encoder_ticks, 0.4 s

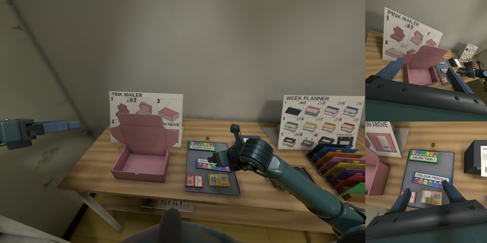R joints 21 42 -34 136 -153 94 42, 418 -180 147, 57 9 -82, 19 -98 2, 80. L joints 42 105 -48 122 -34 24 -35, 441 320 328, 68 -60 -42, -51 -80 31, 110. Torso joints 430. Base. Head -4 38. Camera 115 -6 571, 79 -6 -61, -7 -100 0
2291,2521,1656,3592,308,3112,2523,80,2528,3244,1506,3441,1660,2324,1648,110,430,0,0,2048,2001,2478

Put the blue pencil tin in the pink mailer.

2322,2561,1656,3524,442,3036,2352,80,2492,3094,1615,3294,1502,2572,1610,80,430,0,0,2048,2001,2478
